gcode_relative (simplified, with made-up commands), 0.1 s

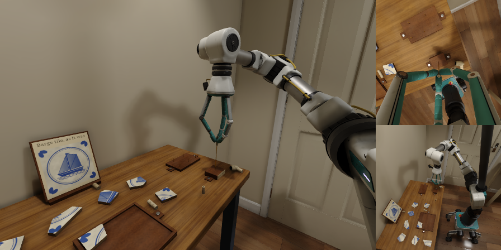R 472 -113 132, -1 0 -100, -87 -50 1, 2, tips 0 -7 199, 8 4 198, -6 4 199. Camera 281 399 313, 50 -83 -24, -85 -52 3

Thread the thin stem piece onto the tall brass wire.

G91 G1 X-0.3 Y-0.1 Z-16.0 A0.0 B0.0 C0.0 S0.0
